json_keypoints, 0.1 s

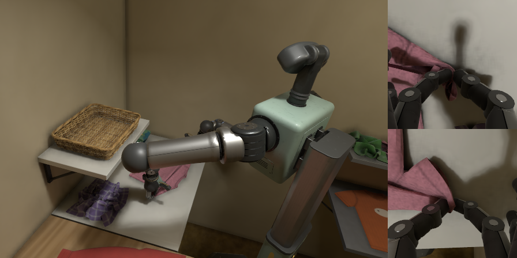R 579 -97 836, 20 13 -97, 56 -83 0, 0, tips 0 -12 145, 23 78 145, 0 4 147, -23 78 145. L 468 281 831, 11 -18 -98, -32 93 -20, 0, tips 0 9 145, 23 -79 145, 0 -7 148, -23 -83 144. Base. Camera -250 872 1833, 56 -64 -53, -69 -71 13
{"right": {"points": [554.9, -113.0, 952.3, 573.1, -88.9, 835.7, 584.3, -105.6, 835.8], "thumb": [0.0, -12.0, 144.7], "index": [23.0, 77.6, 144.9], "middle": [0.0, 4.2, 147.2], "ring": [-23.0, 77.9, 144.8]}, "left": {"points": [455.4, 301.8, 948.4, 465.2, 290.0, 829.0, 471.6, 271.5, 833.0], "thumb": [0.0, 9.4, 145.4], "index": [23.0, -78.9, 145.0], "middle": [0.0, -7.1, 148.0], "ring": [-23.0, -83.3, 143.5]}, "base": [0.0, 0.0, 0.000]}

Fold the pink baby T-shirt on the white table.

{"right": {"points": [550.9, -111.7, 953.5, 569.0, -87.7, 836.9, 580.4, -104.8, 837.0], "thumb": [0.0, 16.2, 128.2], "index": [23.0, 78.1, 144.7], "middle": [0.0, -37.5, 114.4], "ring": [-23.0, 78.7, 144.5]}, "left": {"points": [449.7, 295.0, 952.3, 458.8, 283.6, 832.8, 465.5, 265.1, 836.7], "thumb": [0.0, -21.3, 127.0], "index": [23.0, -79.0, 144.9], "middle": [0.0, 37.7, 114.2], "ring": [-23.0, -88.0, 139.6]}}
